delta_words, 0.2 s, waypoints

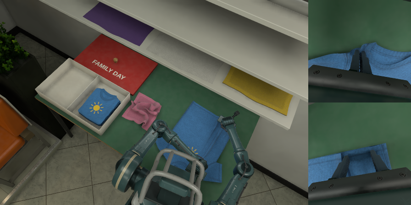R 557 1397 643, 27 89 38, 81 0 -59, 56. L 307 1405 297, 0 100 -1, -81 1 58, 4. Base. Camera 1420, 5 87 49, 100 -5 0

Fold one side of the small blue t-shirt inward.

R right 25 up 12 near 17 tipaway 2 tipleft 2 close 4 L down 2 tipaway 0 close 1 B500500500
